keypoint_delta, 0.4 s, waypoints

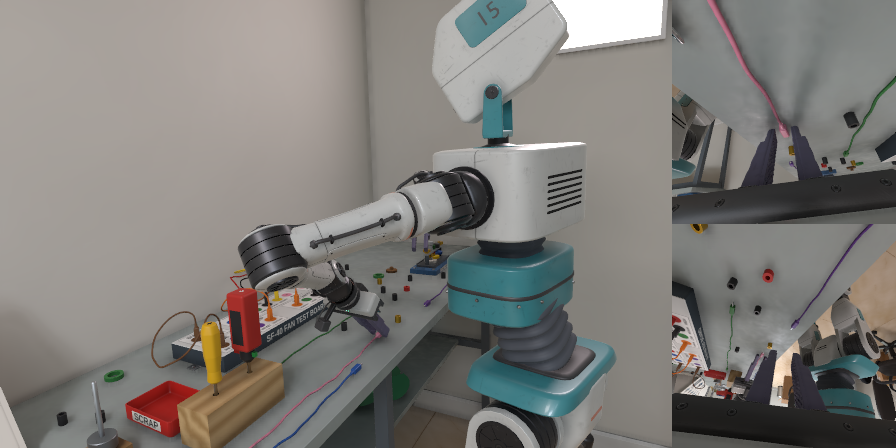R 239 319 1372, -18 71 -68, 97 0 -26, 24. L 79 453 1074, 44 71 55, -79 1 61, 24. Base. Camera 1324, -1 17 99, 100 6 0

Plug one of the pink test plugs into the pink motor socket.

R500500500 L500505500519500485481501515 B500500500
